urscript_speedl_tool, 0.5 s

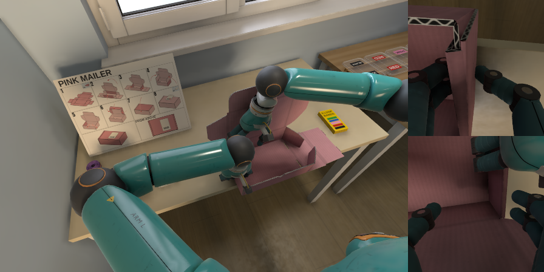R 92 539 381, -17 98 -5, -94 -18 -30, 84, tips 0 -51 146, 12 50 147, -12 50 147. L 51 629 320, 1 97 22, -95 7 -30, 5, tips 0 6 144, 12 -16 145, -12 -16 146. Base. Camera 657, -6 78 62, 100 8 0

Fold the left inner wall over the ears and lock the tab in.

speedl(in_tool([-0.004, 0.016, 0.008, 0.00, 0.00, 0.00]), a=5) # right
rq_move(83) # right
set_thumb([0.000, 0.000, 0.000]) # right
set_index([0.000, 0.000, 0.000]) # right
set_middle([0.000, 0.000, 0.000]) # right
speedl(in_tool([0.000, 0.000, 0.000, 0.00, 0.00, 0.00]), a=5) # left
rq_move(255) # left
set_thumb([0.000, 0.000, 0.000]) # left
set_index([0.000, 0.000, 0.000]) # left
set_middle([0.000, 0.000, 0.000]) # left
set_base([0.000, 0.000, 0.000])
